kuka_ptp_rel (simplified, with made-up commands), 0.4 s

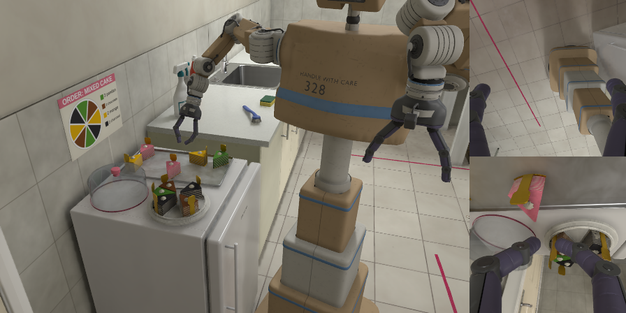R joints 83 137 -126 112 -23 7 -40, 109 -587 154, 52 1 -85, -15 99 -8, 15, tips 0 -16 146, 0 16 146. L joints 134 18 -125 79 -83 44 -130, 429 252 442, 0 0 -100, 0 -100 0, 126, tips 0 75 146, 0 -74 147. Torso joints 676. Base. Camera 1168 307 824, -75 -46 -48, -52 85 -1

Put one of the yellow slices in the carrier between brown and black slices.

R: PTP_REL {A1 -13.91, A2 -2.04, A3 -4.42, A4 4.04, A5 5.49, A6 -5.01, A7 -9.67}
R: GRIP(15.8)
L: PTP_REL {A1 -0.07, A2 -0.26, A3 -0.07, A4 -0.29, A5 -0.01, A6 0.11, A7 -0.08}
